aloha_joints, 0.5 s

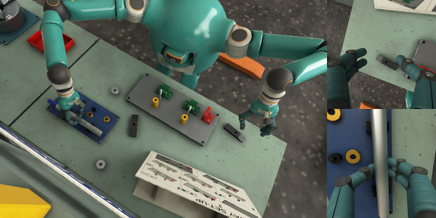R joints 91 82 -66 99 91 -67 48, 581 -300 888, 28 16 -95, 95 -17 25, 17, tips 0 -18 144, 12 17 146, -12 15 146. L joints 102 117 -58 132 -82 87 -43, 399 395 1035, 32 16 -93, 10 -99 -14, 57, tips 0 38 145, 12 -37 147, -12 -37 146. Torso joints 407. Camera 803 106 1766, -43 -7 -90, -36 93 9
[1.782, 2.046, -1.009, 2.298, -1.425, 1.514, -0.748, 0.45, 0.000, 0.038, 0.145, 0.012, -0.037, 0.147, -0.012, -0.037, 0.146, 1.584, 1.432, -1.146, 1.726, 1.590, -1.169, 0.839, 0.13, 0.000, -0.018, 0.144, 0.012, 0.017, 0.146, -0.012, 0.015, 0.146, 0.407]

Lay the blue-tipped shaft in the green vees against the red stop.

[1.776, 2.047, -1.016, 2.301, -1.429, 1.505, -0.748, 0.46, 0.000, 0.037, 0.145, 0.012, -0.037, 0.147, -0.012, -0.037, 0.146, 1.728, 1.461, -1.112, 1.848, 1.620, -1.322, 0.977, 0.01, 0.000, 0.012, 0.127, 0.012, -0.009, 0.134, -0.012, -0.009, 0.134, 0.409]
